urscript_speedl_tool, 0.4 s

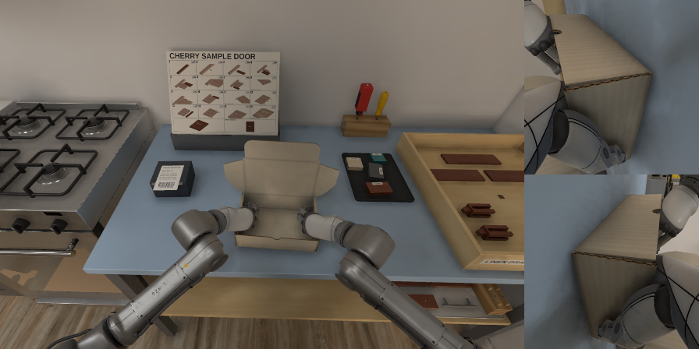R 160 640 460, 11 57 82, -99 2 13, 4, tips 17 42 135, 25 61 135, 7 63 132, -11 63 130. L -64 641 485, -4 56 83, -100 -10 2, 4, tips 17 -42 135, 26 -62 135, 6 -62 132, -11 -61 130. Base. Camera 671, 0 70 71, 100 0 0

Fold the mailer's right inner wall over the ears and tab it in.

speedl(in_tool([0.017, 0.000, 0.011, -0.12, -0.08, 0.01]), a=5) # right
rq_move(255) # right
set_thumb([0.000, 0.000, 0.000]) # right
set_index([-0.002, -0.003, -0.002]) # right
set_middle([0.000, 0.000, 0.000]) # right
set_ring([0.000, 0.000, 0.000]) # right
speedl(in_tool([0.000, 0.001, -0.001, 0.00, 0.00, 0.00]), a=5) # left
rq_move(255) # left
set_thumb([0.000, 0.000, 0.000]) # left
set_index([-0.002, 0.006, -0.004]) # left
set_middle([0.000, 0.000, 0.000]) # left
set_ring([0.000, 0.000, 0.000]) # left
set_base([0.000, 0.000, 0.000])
